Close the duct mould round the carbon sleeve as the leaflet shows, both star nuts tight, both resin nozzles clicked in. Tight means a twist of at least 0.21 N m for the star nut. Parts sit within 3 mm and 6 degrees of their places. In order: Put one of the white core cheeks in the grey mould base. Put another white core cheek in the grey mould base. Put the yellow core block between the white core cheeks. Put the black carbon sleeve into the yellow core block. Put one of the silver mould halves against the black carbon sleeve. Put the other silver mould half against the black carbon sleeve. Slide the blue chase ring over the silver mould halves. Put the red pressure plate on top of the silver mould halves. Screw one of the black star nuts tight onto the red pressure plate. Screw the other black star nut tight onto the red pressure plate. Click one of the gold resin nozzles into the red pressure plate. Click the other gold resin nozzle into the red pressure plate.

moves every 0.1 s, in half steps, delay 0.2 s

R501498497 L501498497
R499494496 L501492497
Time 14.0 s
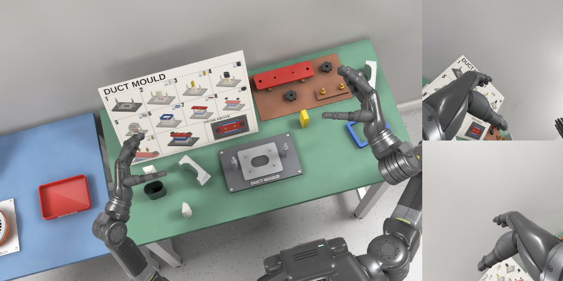C570 R541798381408483536538487592096t515488623i521606624m504606625r487607622l472604602e617871363 L425838359585488551552517416096t515512623i521394624m504394625r487393622l472396602e422911274

R501482494e484496505 L501482494e498484494
R502468492e476488506 L501468494e500466488
R503456491503500501500e474478500 L502454492503500501500e502450484
R502448492e474470500 L501448494e504442488
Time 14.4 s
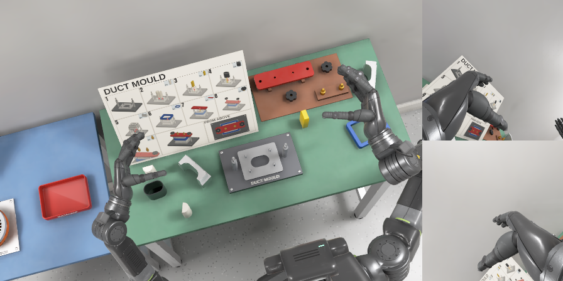C570 R541796380408483536538488592096t515488623i521606624m504606625r487607622l472604602e616871363 L425836359585488551552517416096t515512623i521394624m504394625r487393622l472396602e422910274

R502440496e471462502 L501442497e502436492
R499442498e472458501 L499442498e503436493
R497450499e481462496 L499448498e505442492
R499454498e484464494 L501454497e506446491
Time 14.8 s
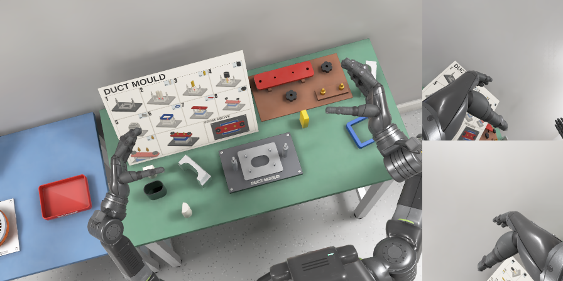C570 R542785379408482535538487592096t515488623i521606624m504606625r487607622l472604602e611865364 L426825358586488550552518416096t515512623i521394624m504394625r487393622l472396602e423899271

R501452497e484464494 L501454497e506446491
R501452497e484464494 L501452497e506446494
R499452498e484462494 L499452498e506446494
R500452500e485462495 L500454500e507446496
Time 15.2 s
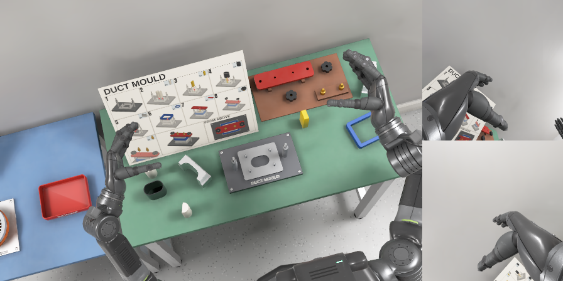C570 R541776379408482535538487592096t515488623i521606624m504606625r487607622l472604602e607857363 L426815358586488550552518416096t515512623i521394624m504394625r487393622l472396602e423888270

R499452498e483462496 L500454500e504446495
R499454498e483464496 L499454498e504448495
R499456498e483464496 L499456498e504450495
R500458500e483466496 L501458497e505452497
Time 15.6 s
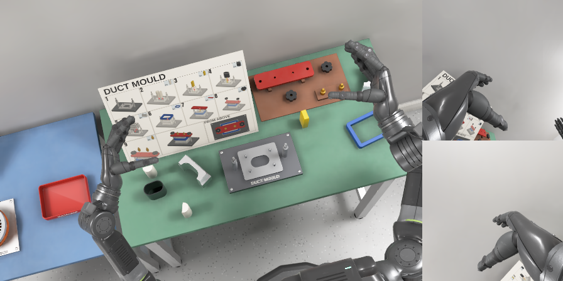C570 R541767380408482535538487592096t515488623i521606624m504606625r487607622l472604602e604850362 L426806359586488550552518416096t515512623i521394624m504394625r487393622l472396602e425877269

R500456500e482466498 L501458497e505454497
R499458498e482466498 L499458498e505454497
R499456498498500501500e477464498 L499456498e503452498
R499460498e473468499 L502460499e505454497
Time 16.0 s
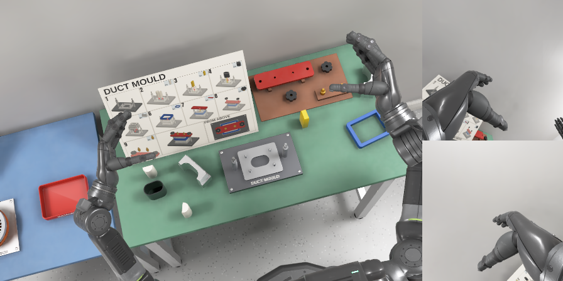C570 R541758380408482536538487592096t515488623i521606624m504606625r487607622l472604602e600843361 L425798359586488550552518416096t515512623i521394624m504394625r487393622l472396602e425868268

R501464497e473476496 L502466499498500501500e506458494
R501478497e473488496 L499480498e504472495
Re476498499
L501498497
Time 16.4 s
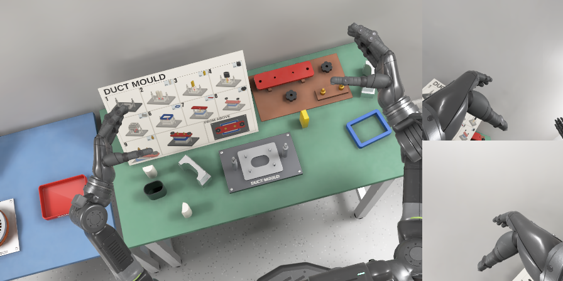C570 R541751380408482536538488592096t515488623i521606624m504606625r487607622l472604602e596837361 L425791359586488550552517416096t515512623i521394624m504394625r487393622l472396602e426859267

hold
hold
hold
hold
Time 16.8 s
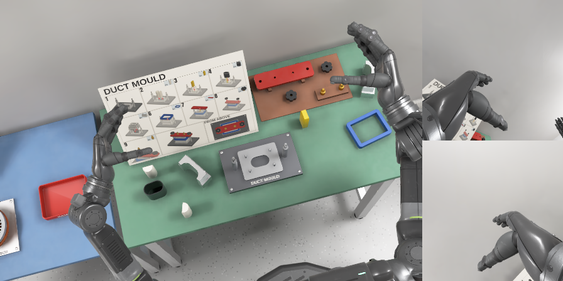C570 R541751381408482536538488592096t515488623i521606624m504606625r487607622l472604602e593837360 L425791359586488550552517416096t515512623i521394624m504394625r487393622l472396602e426858267

Lm500503500
Li498500500m500520498r500513502l500503502
Li496500500m500547483r501546492l502524507
Li495500500m502556459r502562468l506556494
Li496500500m502541454r502551450l507562465
Lm502517466r501522456l504540454
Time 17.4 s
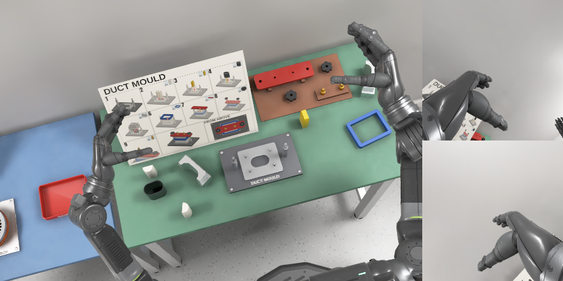C570 R541751381408482536538488592096t515488623i521606624m504606625r487607622l472604602e593837360 L425791359586489550552517416092t515512623i519394624m504416622r488410623l472402605e426857267

Lr501505476l502511463
Lm500501495r501501493l501500487
Lt500499500i500505501r501500495l501499494
R503514498499500496500 L501512494498502504500t500494501i500511501
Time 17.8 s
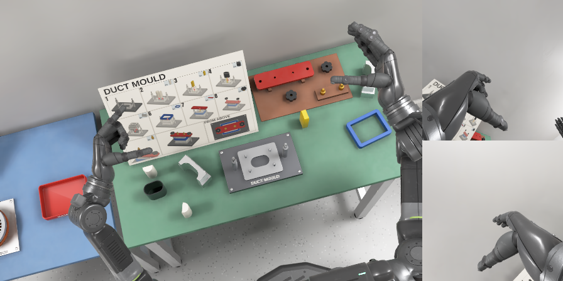C570 R541751381408482536538488592096t515488623i521606624m504606625r487607622l472604602e593837360 L425791359586489550552517416072t515512623i515395624m506456576r489460571l478462565e426857267

R509538496496498491500 L502532489496504512500t500488501i500516501
R518574498494498483500 L504566481492510524500t500485501i500514500
R527604497489496476500 L509594473487514535500t500487500i500513500
R529626498487496473500 L510616467484516541500t500487500i500506500
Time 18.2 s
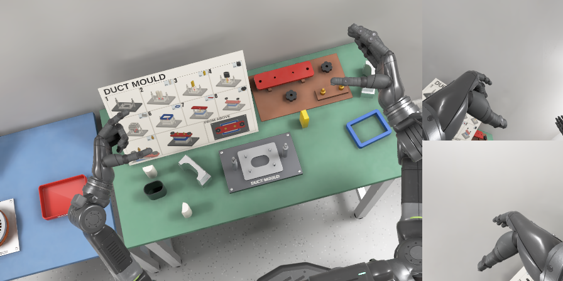C570 R541755381408485536537487592096t515488623i521606624m504606625r487607622l472604602e595839359 L425794358586492550550518415060t515506624i515406625m506457574r490460567l479461560e426858266

R531636496486494471500 L513624465484518546500t500496500i500504500
R529638498487494468500 L512626466483518547500t500487500i500513499m500500498r500500498l500500499
R529638500487494468500 L512628466483518547500t500497500i500502500m501500500r500500499l500500501
R529638500487496468500 L513628468483518547500t500491500i500508500m500500499l500500499
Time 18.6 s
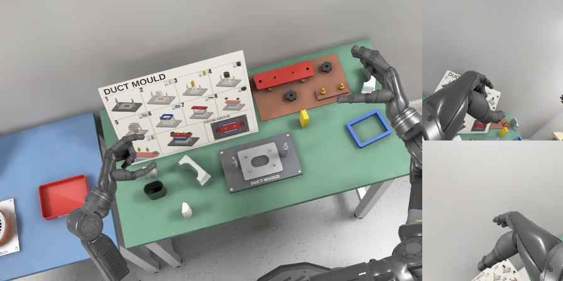C570 R547779380406504533533489594096t515488623i521606624m504606625r487607622l472604602e605856348 L427817353589520540536520409039t515491624i516417625m506457574r490460566l479461559e424861258

R529638500487496468500 L514628467483518547500t500502500i500494501m500500501r500500501l500500501
R531640499487494468500 L514628467481518548500
R528640499485494469500 L514630467481518548500
R529638500485496469500 L515626469483518547500
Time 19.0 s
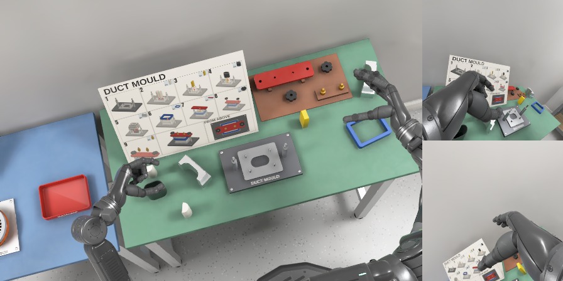C570 R552807381408527529527491596096t515488623i521606624m504606625r487607622l472604602e613872329 L430844346582551525519518403029t515484624i515424625m506457573r490460566l479461559e423864250

R529640500487496468500 L516624470483518544500
R530640502487496468500 L514606474486516538500
R527638501488494470500 L510582479488512529500
R523620502488496474500 L506552487491506520500
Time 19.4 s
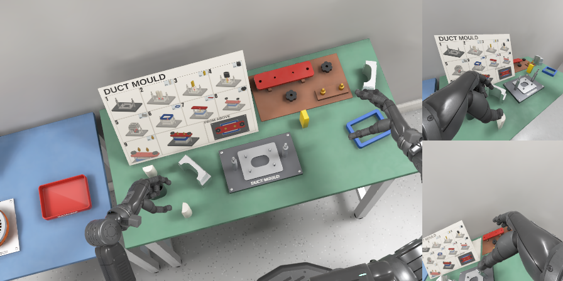C570 R558836381415548522522495597096t515488623i521606624m504606625r487607622l472604602e617881309 L432870339564576509502509400035t515488624i515419626m506457574r490460566l479461560e423866243

R517594501490498478500 L503530493496504512500
R512560500493498485500 L501514497499502506500
R507536500496498491500 L500506500
R503518501 L500502500498500501500
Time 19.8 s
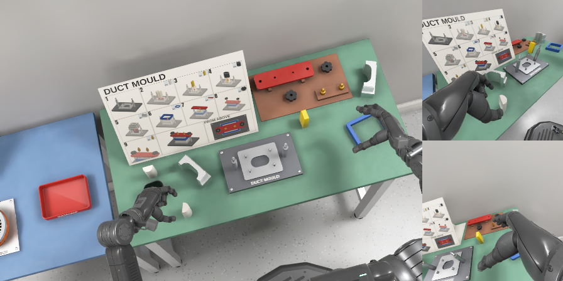C570 R564861381424564515519499598096t515488623i521606624m504606625r487607622l472604602e620883295 L433883336552586500495503400035t515488624i515419626m506457574r490460566l479461560e423867240

R500508500
hold
hold
hold
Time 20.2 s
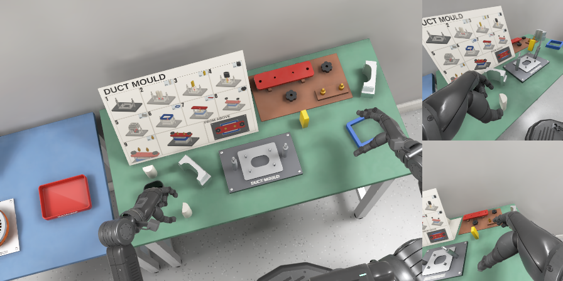C570 R565866381427567514518500598096t515488623i521606624m504606625r487607622l472604602e621883292 L433884336551586499495502400035t515488624i515419626m506457574r490460566l479461560e424867240

R500498500
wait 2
R500498500499500498500
hold
L498498501
hold
L500498500t500498500i500501500
